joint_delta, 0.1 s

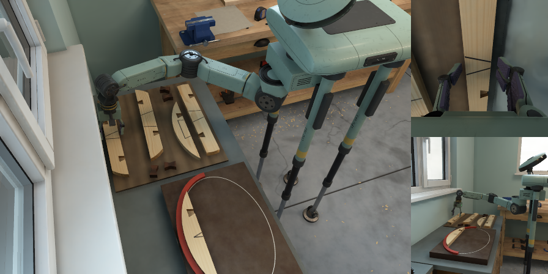R joints 45 96 -84 68 -89 91 -70, 877 -120 55, 14 1 -99, 99 4 14, 72. Torso joints 563. Base. Camera 777 874 1097, -20 -62 -76, -96 29 1

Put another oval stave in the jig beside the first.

R504489493508493488503500 B500500500
